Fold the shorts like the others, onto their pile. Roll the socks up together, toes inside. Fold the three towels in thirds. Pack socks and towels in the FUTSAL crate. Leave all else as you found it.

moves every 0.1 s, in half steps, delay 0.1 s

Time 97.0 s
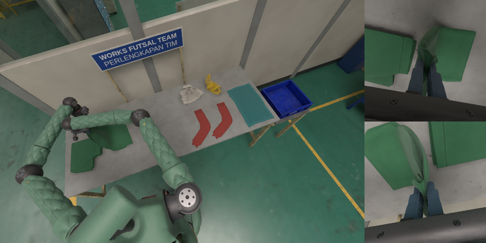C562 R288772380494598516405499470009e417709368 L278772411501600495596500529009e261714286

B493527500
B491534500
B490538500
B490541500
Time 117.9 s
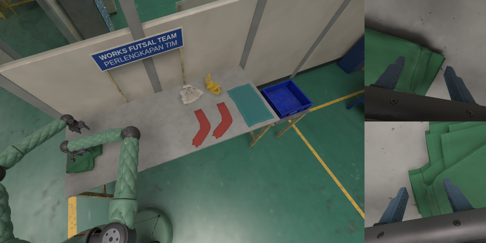C562 R272804347498600505405500468040e397727348 L254804398500600501592500539049e218699284

R476530537501500502477e461520493 L498532478500506500469
R477534536501498502500 L499536480
R482538532 L503538482498504501500e516540513
R487540531503500500500 L505540483498506501500e521536517
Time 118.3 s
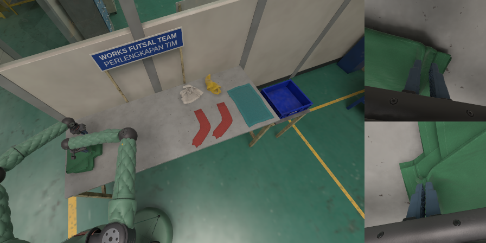C562 R267811355498600505405500468004e391730346 L253812394500600500593500536004e216703283

R491544527 L508542488e520544515
R493546521 L507544489e520552515
R497536515 L504538492
R501528507 L503528495
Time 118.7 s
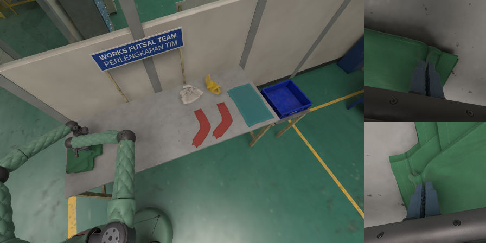C562 R264821360498600506405501468004e388735345 L254821392500600500594500534004e217707284

R502512503 L504510499
hold
hold
hold
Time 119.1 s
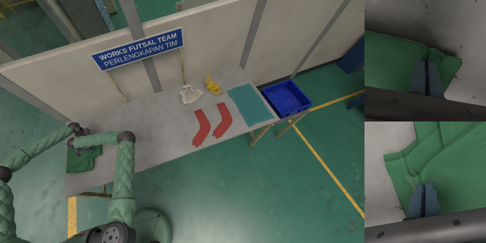C562 R264824361498600507405500468004e388736345 L254824392500600500594500534004e218709284

hold
L502498499
R503500500 L502500499
R506504501 L504504499
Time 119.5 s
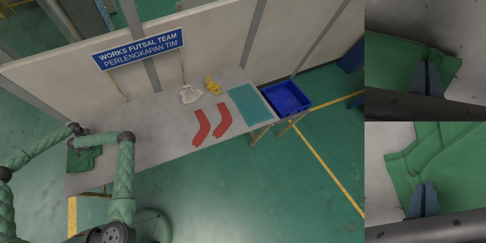C562 R264824361498600507405500468004e388736345 L254824392500600500594500534004e218709284

R508508501 L508508501
R511510501 L511510501
R511512501 L511510501
R511512501 L511510501
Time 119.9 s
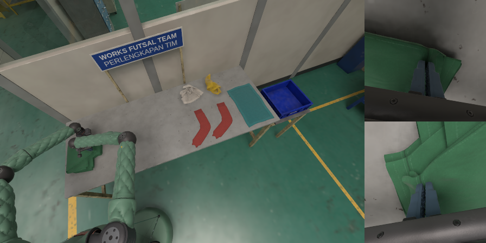C562 R266827362498600507405500468004e389738345 L256827392500600500594500534004e219711285

R514512502 L511510501
R517512502 L514508502
R514508502 L514506502
hold
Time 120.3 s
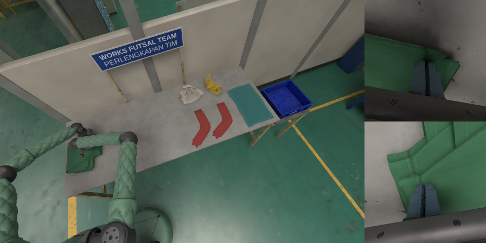C562 R268829363498600507405500468004e391739345 L257829393500600500594500534004e221713286

R504504499
L504504499
R504504499 Le522520511
hold
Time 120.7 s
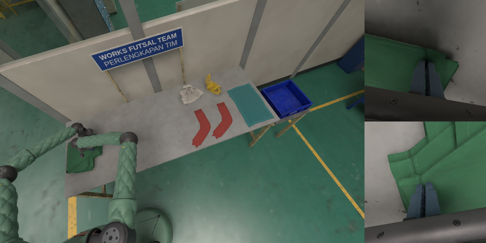C562 R268829363498600507405500468004e391739345 L258829393500600500594500534004e221712286

hold
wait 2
R504502499 L505500496
hold
R504500499 L504500499
